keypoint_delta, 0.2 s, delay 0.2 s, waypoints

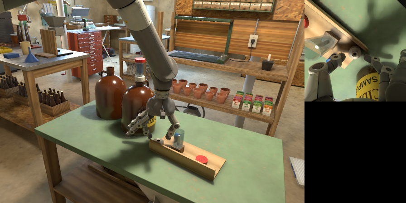R 48 478 732, -1 100 0, -100 -1 2, 54, tips 0 -41 176, 30 125 156, 0 36 178, -30 125 156. Base. Camera 538, 2 41 91, 100 -4 0

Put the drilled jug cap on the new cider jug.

R500508500505500501496500499t500501500i500500500m500502500r500500500 B499500500
